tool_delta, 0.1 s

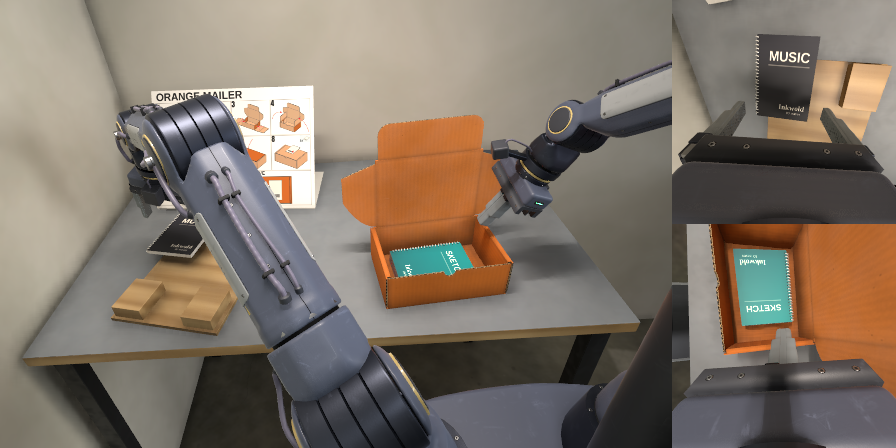R 253 478 669, -45 87 20, -11 -28 95, 0. L -371 485 741, -12 97 21, 96 17 -23, 110. Base. Camera 596, -4 58 82, 100 6 0

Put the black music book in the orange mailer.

R500500500500500500501 L498501518500500500500 B500500500
